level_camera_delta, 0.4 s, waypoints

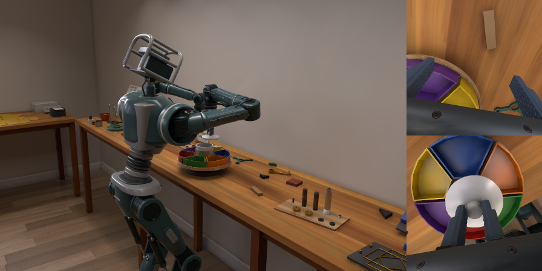R 40 457 1852, 1 100 0, 24 0 -97, 23. L -17 529 2056, 0 100 0, 81 0 58, 110. Base. Camera 1530, 0 25 97, 100 0 0

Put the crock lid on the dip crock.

R477516496500496500478 L501500499500500500500 B500500500
